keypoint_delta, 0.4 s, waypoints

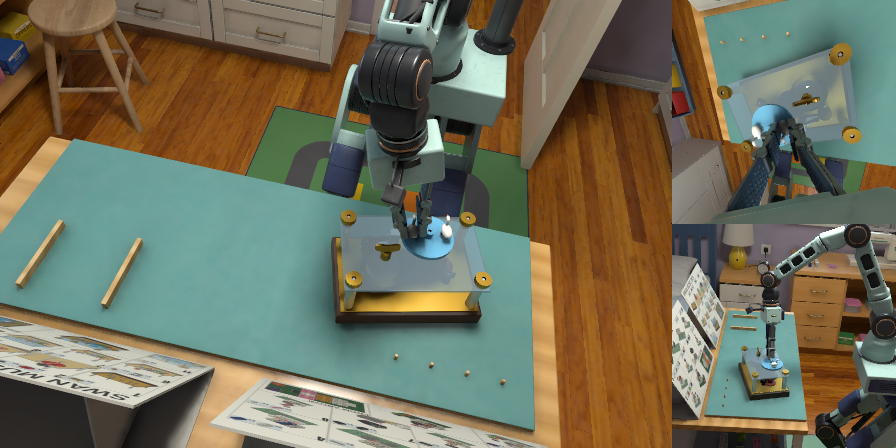R 174 629 498, 27 96 1, -96 27 -3, 15. Base. Camera 772, 7 79 61, 100 -9 0

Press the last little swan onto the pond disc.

R500501500510498500490504500 B500500500
